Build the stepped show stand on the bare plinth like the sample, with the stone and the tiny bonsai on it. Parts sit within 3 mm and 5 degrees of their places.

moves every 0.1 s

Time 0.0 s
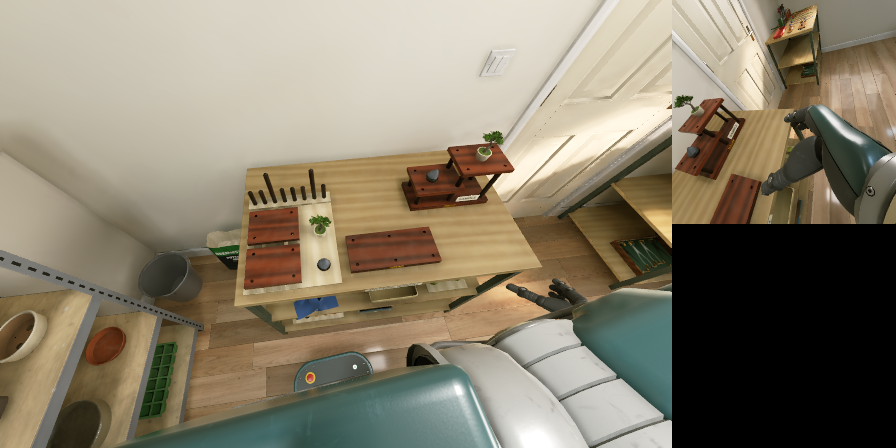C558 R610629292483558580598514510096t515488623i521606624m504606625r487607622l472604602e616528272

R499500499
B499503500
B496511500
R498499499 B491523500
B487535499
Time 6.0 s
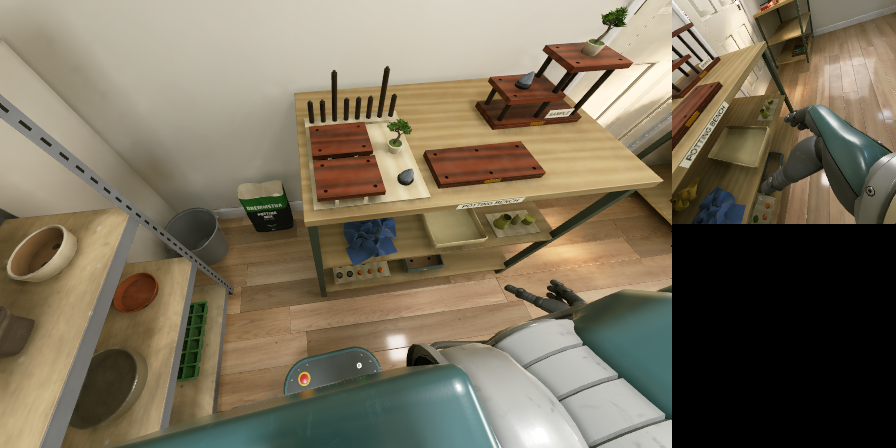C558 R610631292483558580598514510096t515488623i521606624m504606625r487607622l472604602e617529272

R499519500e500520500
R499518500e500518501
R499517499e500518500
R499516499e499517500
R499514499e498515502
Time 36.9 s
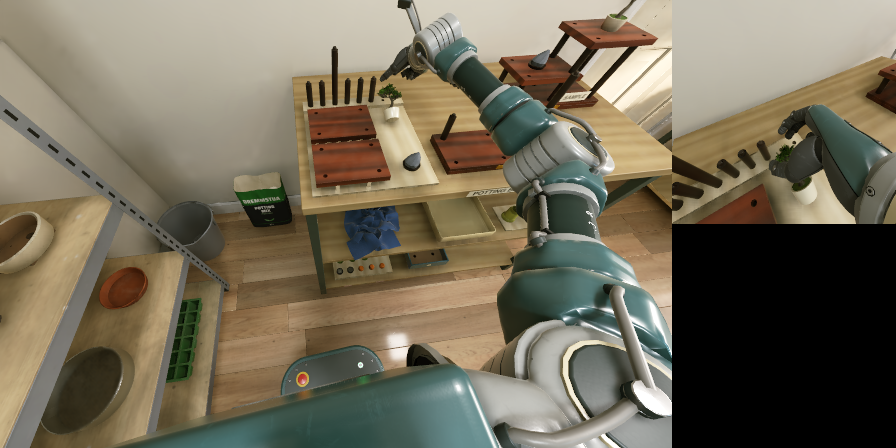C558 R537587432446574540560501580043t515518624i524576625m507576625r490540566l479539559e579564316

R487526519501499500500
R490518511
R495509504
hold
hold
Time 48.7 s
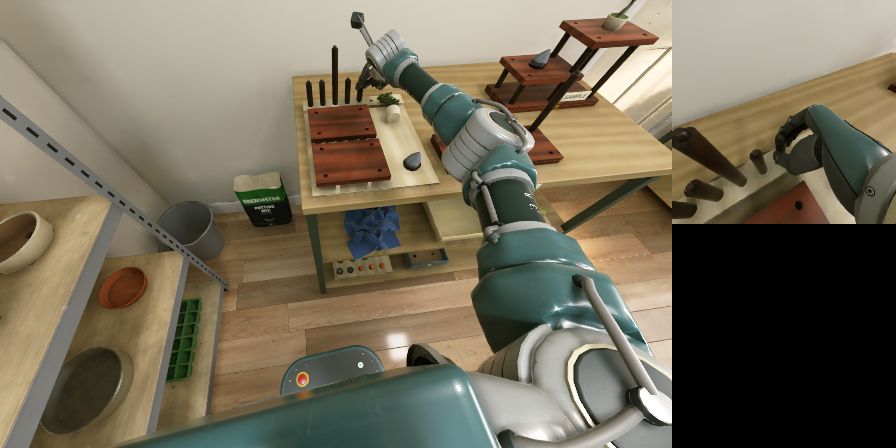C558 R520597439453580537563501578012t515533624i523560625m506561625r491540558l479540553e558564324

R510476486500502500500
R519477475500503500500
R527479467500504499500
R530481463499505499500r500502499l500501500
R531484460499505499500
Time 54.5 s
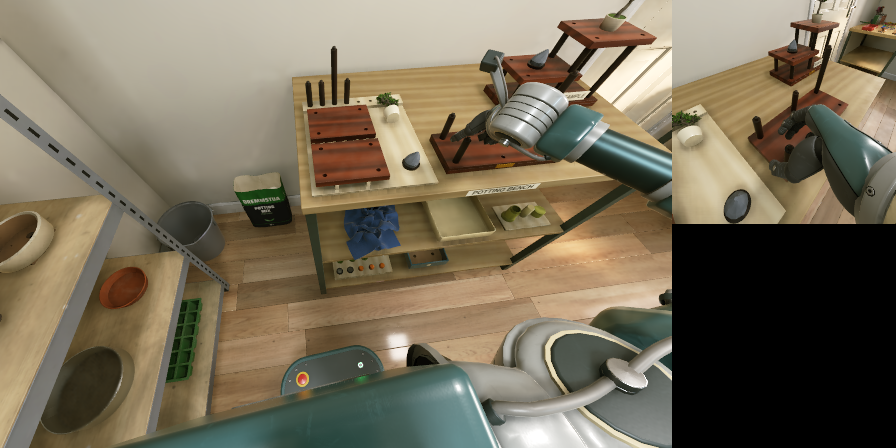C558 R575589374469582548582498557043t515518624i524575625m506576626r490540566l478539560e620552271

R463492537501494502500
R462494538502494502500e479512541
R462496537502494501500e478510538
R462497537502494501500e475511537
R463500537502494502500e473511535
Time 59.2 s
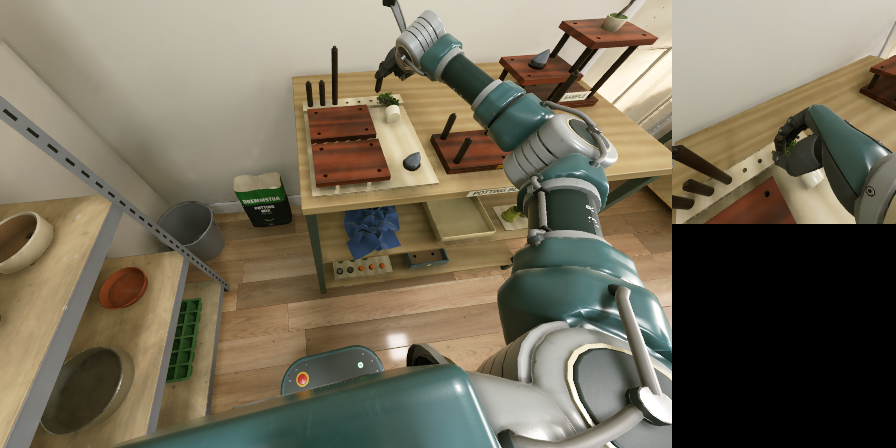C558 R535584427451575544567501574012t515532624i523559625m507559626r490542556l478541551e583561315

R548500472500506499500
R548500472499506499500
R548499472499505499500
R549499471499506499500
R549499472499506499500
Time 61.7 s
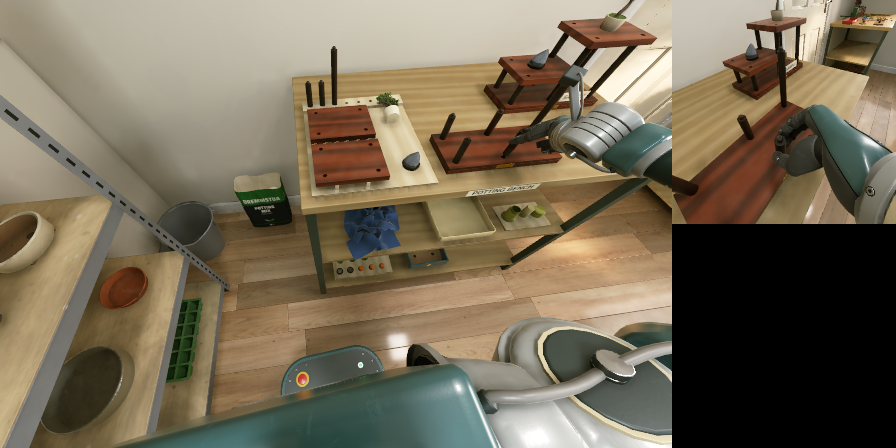C558 R613596374472578556589499546012t516532624i523559625m506559626r490542556l478542551e623545255

R499508499
R499508498
R499506498
hold
hold
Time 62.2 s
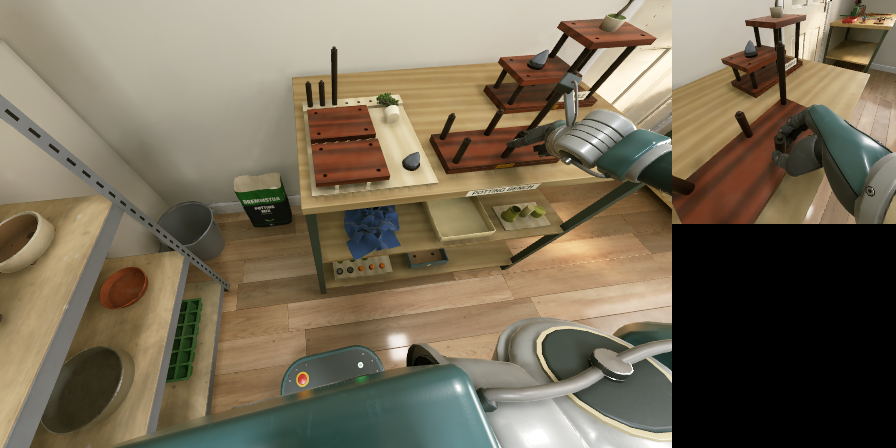C558 R614598374472578556589498546012t517532624i523559625m506559625r490543556l478542551e623545256

Rt498507499
R499501499
R499496499
R499490500
R499485500
R499485499t498506498m500497498
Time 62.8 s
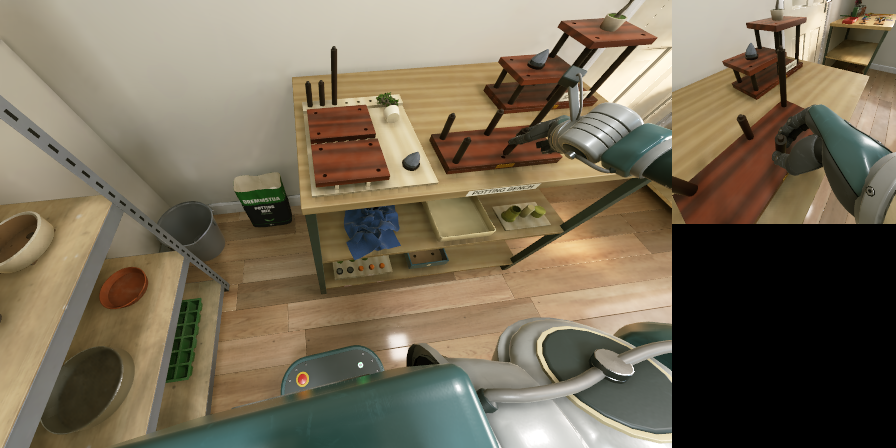C558 R614595374472578556589499546012t516532625i523559625m506559626r490543556l478542551e623545255

R499490498t498505498i500498499m500497499
Rt498504498r500500501l501499501
Rt500506498
Rt500507498m500496498
R499499499499500499500t500508498i500497499m500495498
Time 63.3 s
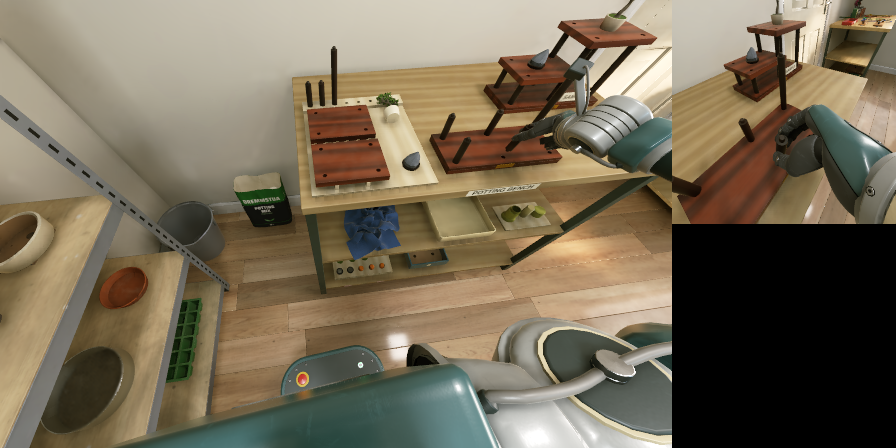C558 R614593374472578556589499546012t515532624i524558625m506559626r490543557l478541552e623544255

R498501501496500498500r500500499l500501499
R498502503493500496500
hold
R499500500498500499500
hold
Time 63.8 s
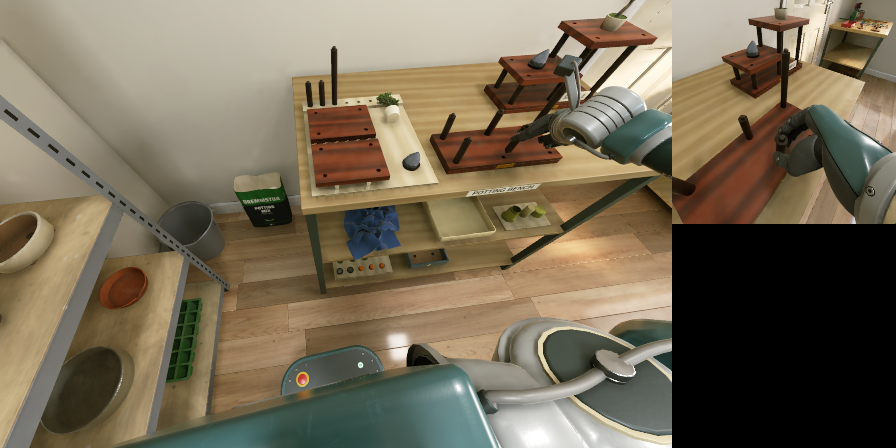C558 R613594374475583550588499547012t515532624i524558625m506559626r490543556l478542551e623546258

hold
R499502498
R499506497
R500508497t501507499
R500508498
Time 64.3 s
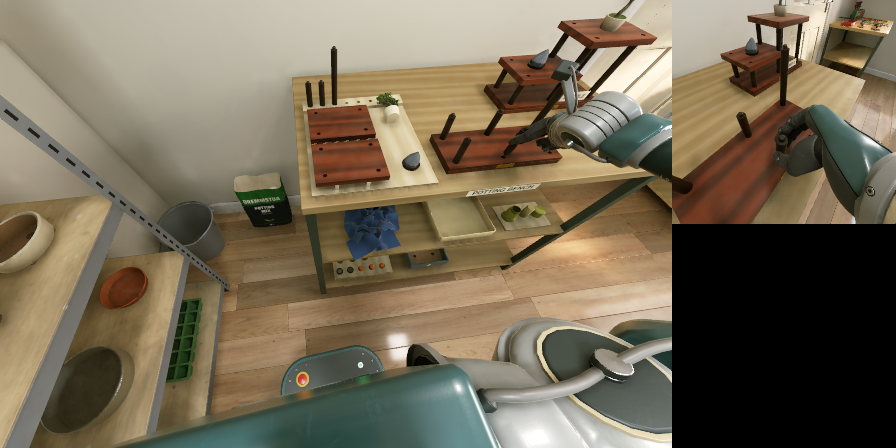C558 R613596374475583550588499547012t515532624i524558625m506559626r490543556l478542551e623546258

R500509499
R499509499
R499505499
hold
hold
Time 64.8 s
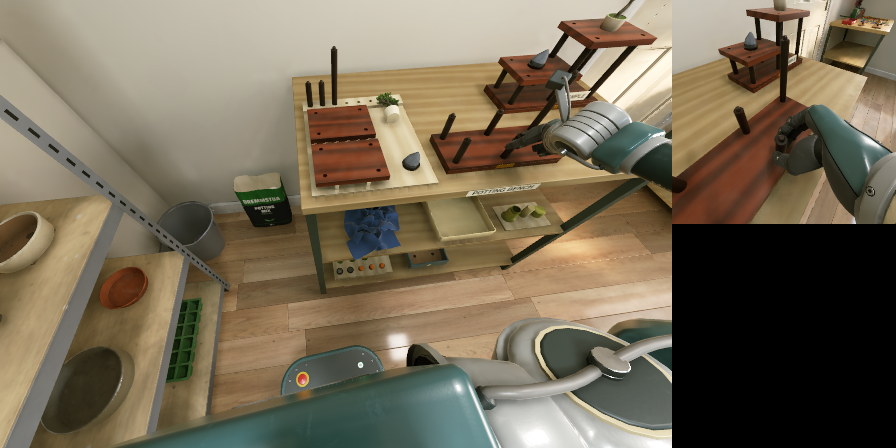C558 R614600374475583550588499547012t516532625i524558625m506559626r490543556l478542551e623546258

R499500499t500503499i499499500m500498499
Rt499500500i500500501m500499500
Rt500499500i500501500m500501500
Rt500498500i500502500m500502500
Rt500498500i500503499m500503500
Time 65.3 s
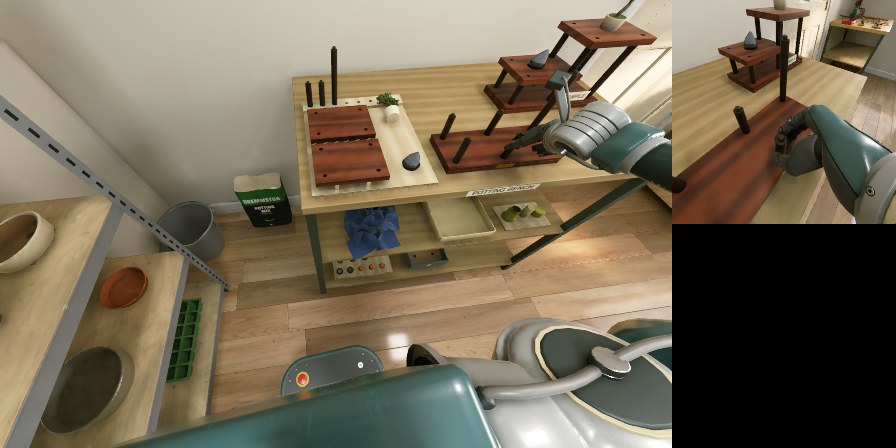C558 R614600374475583550588499547015t516530625i524560625m506560626r490543556l478542551e623546258

Rt500497500i500503500m500503500
Rt500493500i500509500m500510500r500499502l501498502
Rt500488500i500514501m500514500r500498506l500499503
Rt499491500l501498506
Rr500499503l500499504
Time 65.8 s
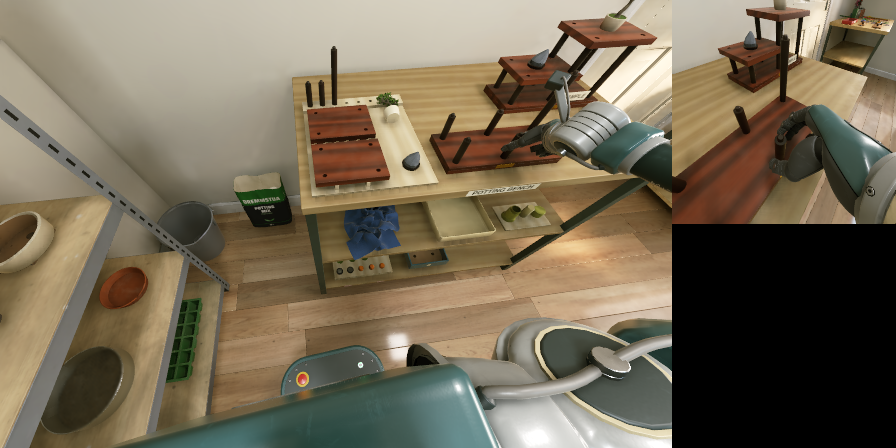C558 R614600374475583550588499547041t515519625i524574626m506575626r490541562l479540555e623546258

Rr500500502
Rr500500502l500500502
hold
Rr500500502
R500494496r500500502l500500501
R502486491
R501476491r500500502
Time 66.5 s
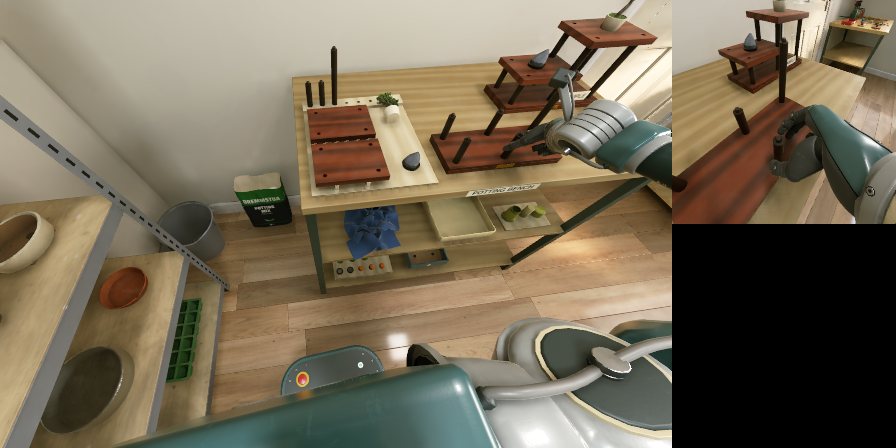C558 R614598372475583550588499547043t515518625i524575626m506576626r490541565l478540559e623545256

R494466495501499500500l501499501e501498493
R482465504501498500500e500505503
R469470514501496501500
R459481522500495501500
R454492526501495501500
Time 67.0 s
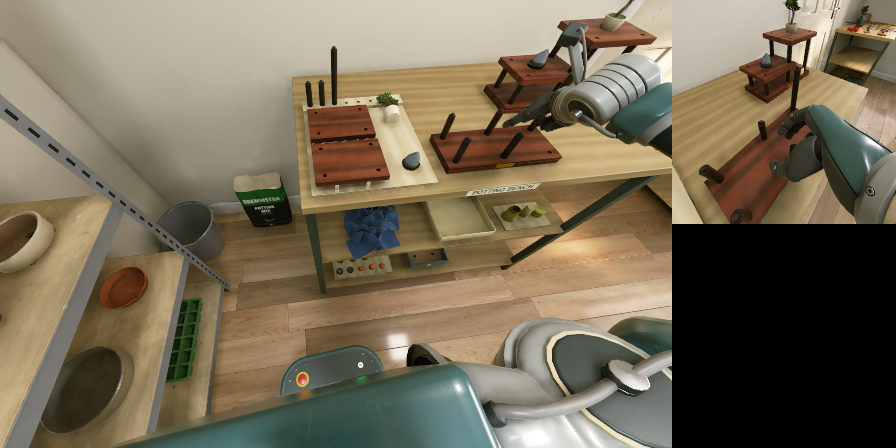C558 R603583377472582550586499551043t515518625i524575626m506576626r490540566l479539560e622548261

R452498527501495501500
R452500527501495501500
R452500526502495501500
R452500526502495502500
R453499526502495502500
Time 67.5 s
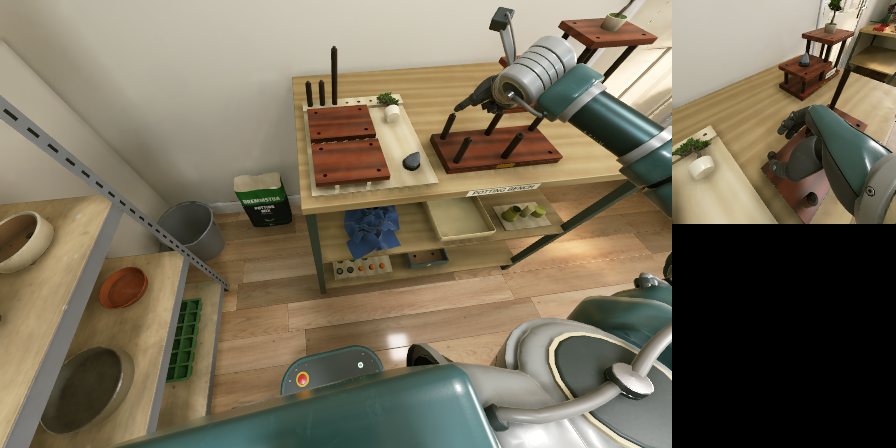C558 R578583391465580548581500559043t515518625i524575626m506576626r490540566l479539560e615556281

R453499526501495501500e478509536
R452499525501494501500
R452499525502494501500
R453500526502495501500
R453499526502495501500
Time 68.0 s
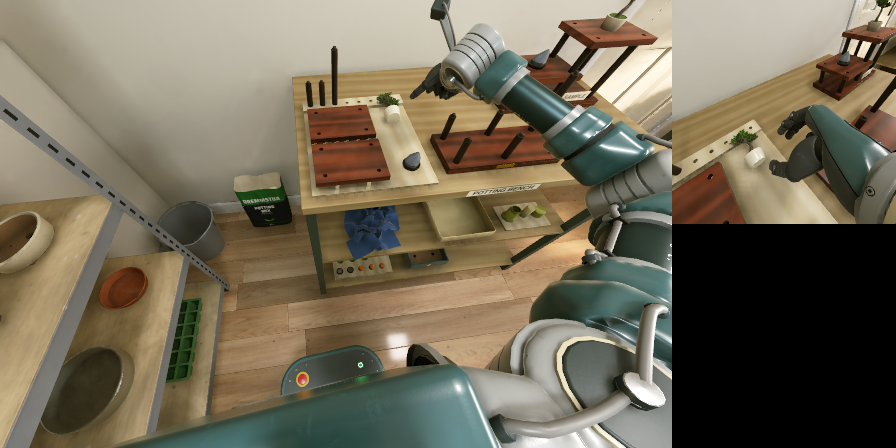C558 R553583405458578546575501567043t515518625i524575626m506576626r490540566l479539560e601561300

R452499526502495501500
R452499525502495502500
R452500525501495502500
R453501526501495501500
R453500526502495501500
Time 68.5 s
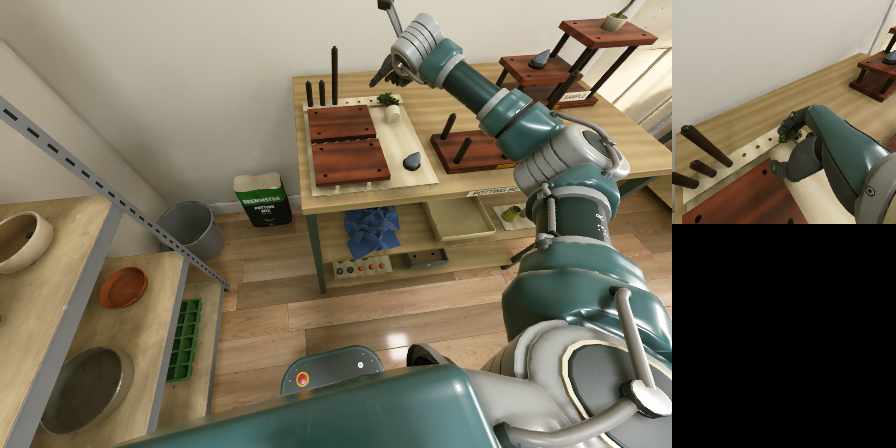C558 R528583420452576543568501573043t515518625i524575626m506576626r490540566l479539560e582563315

R453501525502495501500
R456503524502495501500
R460507522502496501500
R469512518501498501500
R480514512
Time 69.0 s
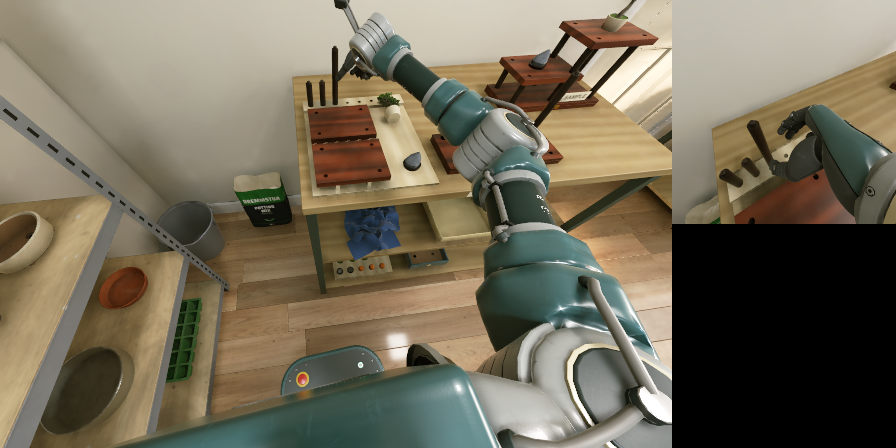C558 R506587432447575540562501579043t515518625i524575626m506576626r490540566l479539560e561563324

R490510506
R496504501
hold
hold
hold
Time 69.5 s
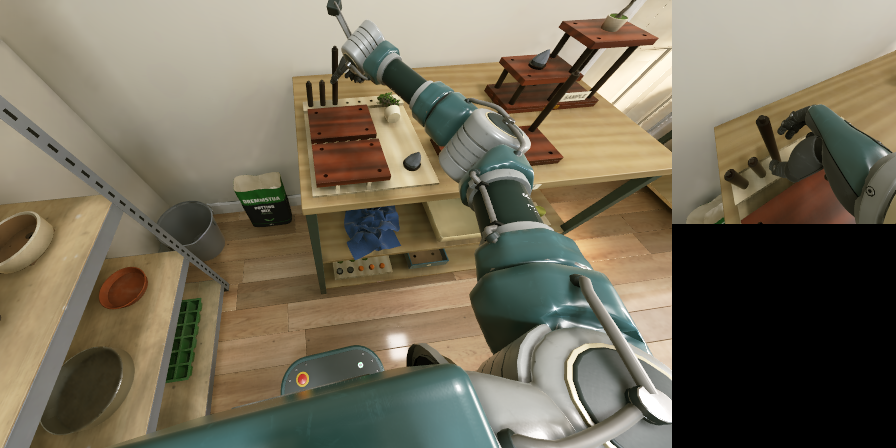C558 R503589434447574541562501578043t515518625i524575626m506576626r490540566l479539560e557564325

R496504501t500504500i500496500m500496500
R493509504t500509500i500490500m500491500
R491511504t500513500i500487500m500487500
R492509503t500513500i499488500m500487500
R495505501t500505499m500494499
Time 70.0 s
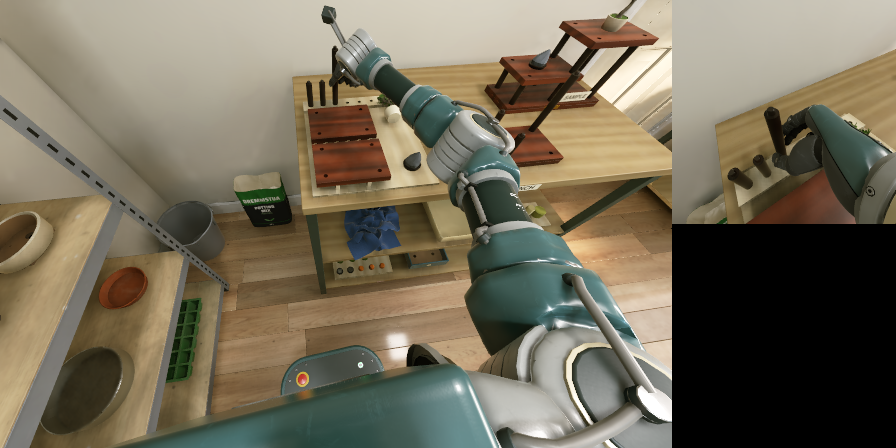C558 R500594437447574541562501578016t515531625i524562626m506562626r490540566l479539560e553565325

Rt500504499m500496499
Rt500503499i500497499r500500499
Rt501508498i500496498m500496498r500500497l500501498
Rt501509497m500496498l500500497
Rt501509498i499496499r500500497l501500497
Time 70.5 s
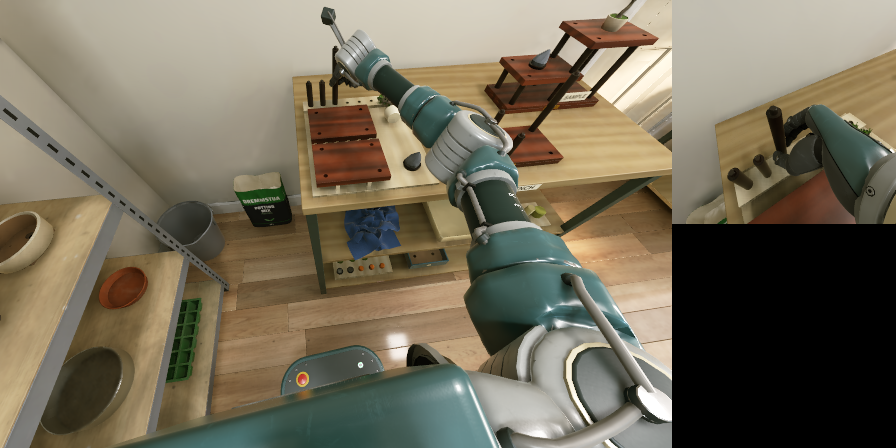C558 R500594437447574541562501578012t515533624i524559625m506561625r490540564l479539557e552565325

Rm500496499r500500497l501500497
Rt500507498
Rr500500497l500500498
Rr499500497l500500498
hold
Rr500501497l500501498
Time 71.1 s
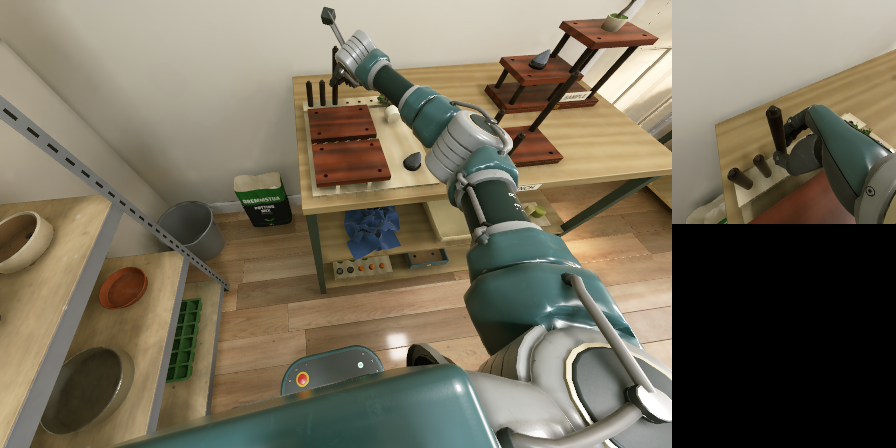C558 R500594437447574541562501578012t515532624i523559626m506560625r490540559l479539554e552565325

hold
R499497499
R500488498r499501498l500501499
R502478496
R512469490500501500500
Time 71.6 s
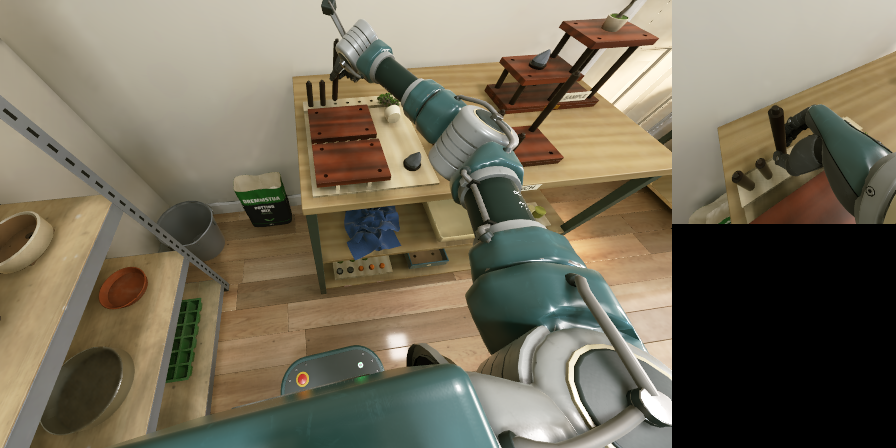C558 R501588436447574541562501578012t515532624i523559626m506560625r490542556l478541552e553563325

R523466484500503500500r500502499l500501499
R535472479500504499500
R543482476500505499500
R549491476499506500500
R551497477499506500500
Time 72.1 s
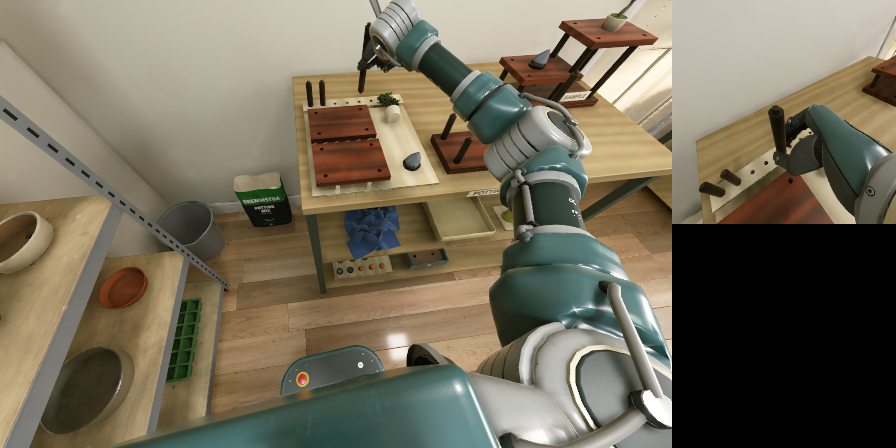C558 R522578425452575545569501572012t515533624i523559626m506560625r490543556l478542551e573560320

R552500478499505499500
R552500477499505499500
R551499477500506500500
R551499477500506499500
R551499478499506499500
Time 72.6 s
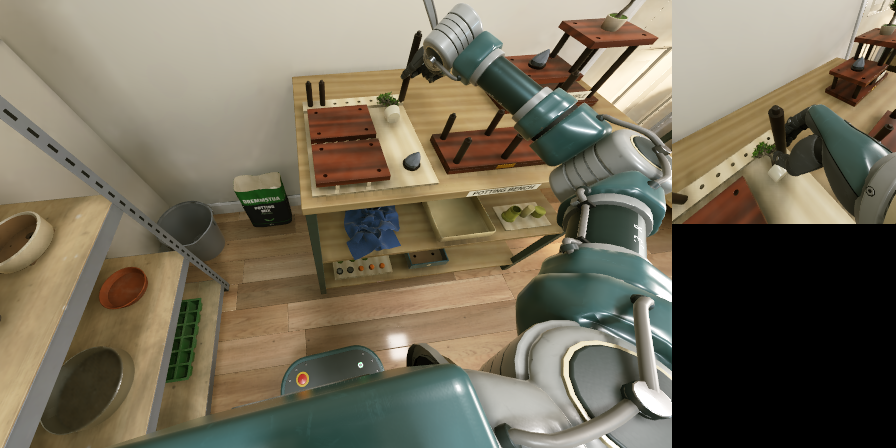C558 R550578414458576550576500565012t515533624i523559626m506560625r490543556l478542551e594560307

R551499478499506499500
R551500478499506500500
R552499477500506500500
R552499477499506499500
R551499477499506499500
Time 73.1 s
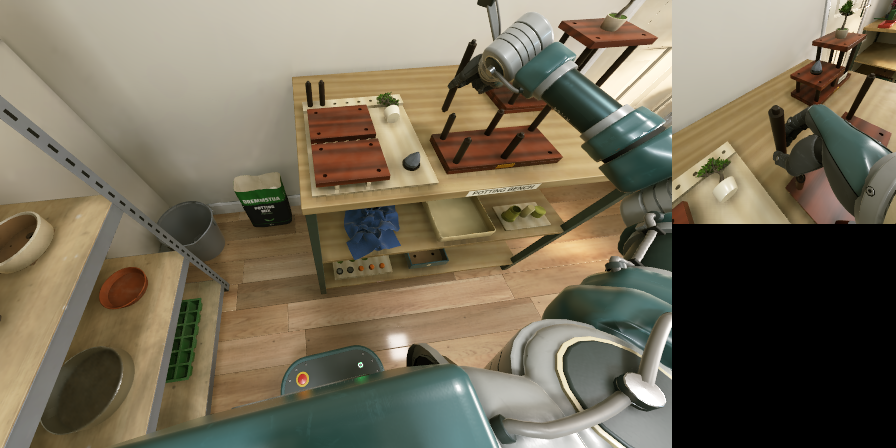C558 R578578403464577553583500556012t515533624i523559626m506560625r490543556l478542551e609558291

R551499478499505499500
R551499478500505499500
R551498477500506499500
R551499477499506499500m500495498
R551498478499506500500
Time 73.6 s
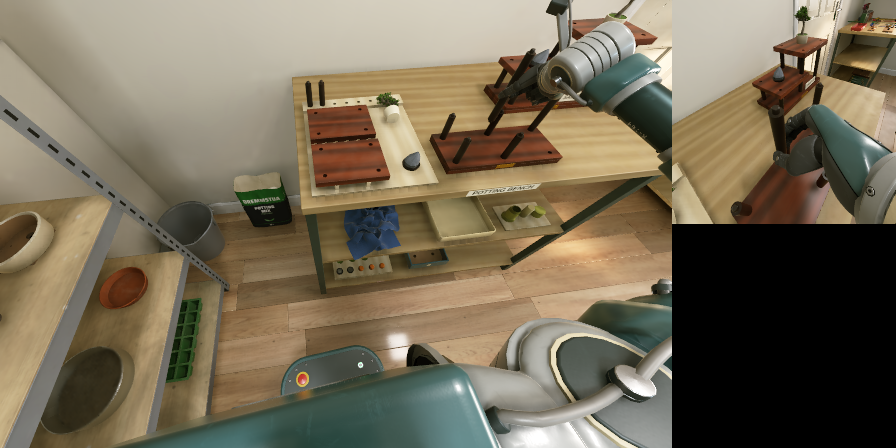C558 R606578392471578556588499547012t515532624i523559626m506560625r490543556l478542551e618553274

R552499478500506500500
R551499477500506499500
R551499477499506499500
R551500478499506499500
R551502480500506499500
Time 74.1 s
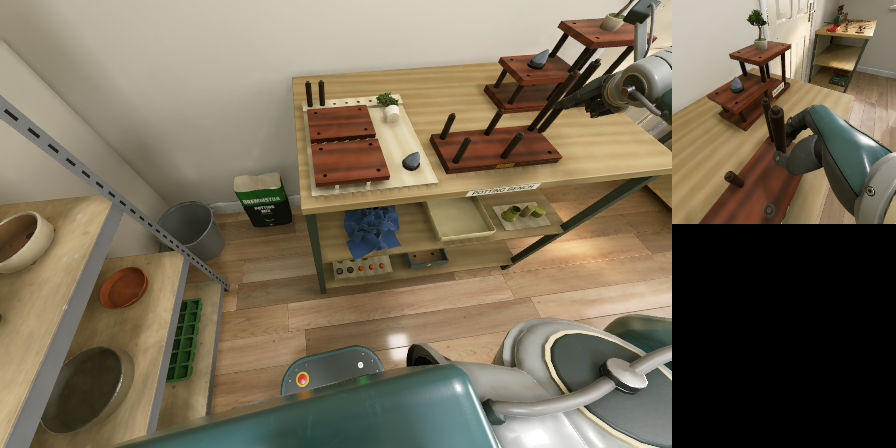C558 R634578381478578558593499537012t515532624i523559626m506560625r490543556l478542551e622547261

R544509485500506499500
R534515491500504499500
R518519496
R506518498500501500500
R499511498
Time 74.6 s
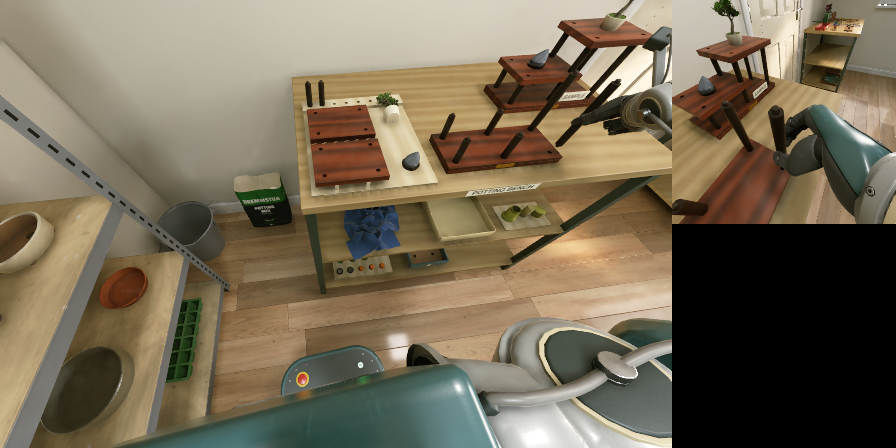C558 R647586378481578559595499532012t515532624i523559626m506560625r490543556l478542551e622546258

hold
hold
R499498499
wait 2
R498499501
R498499503
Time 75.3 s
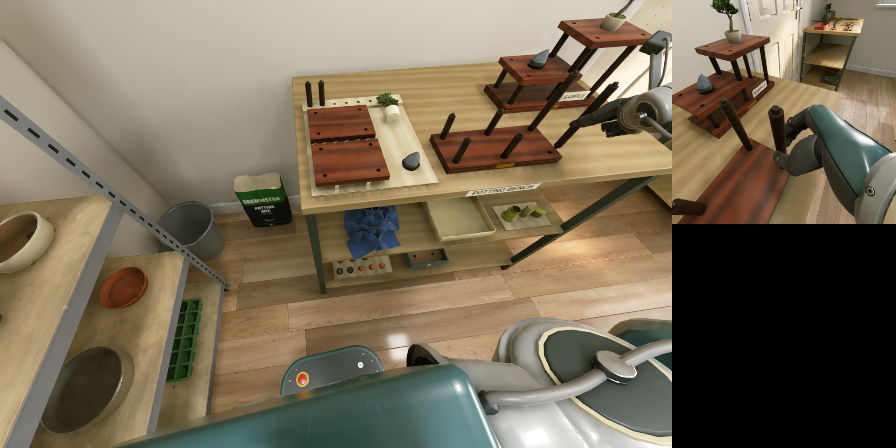C558 R646587378481578559595499532012t515532624i523559626m506560625r490543556l478542551e622546259

R498499502
Rt501507499
hold
hold
hold
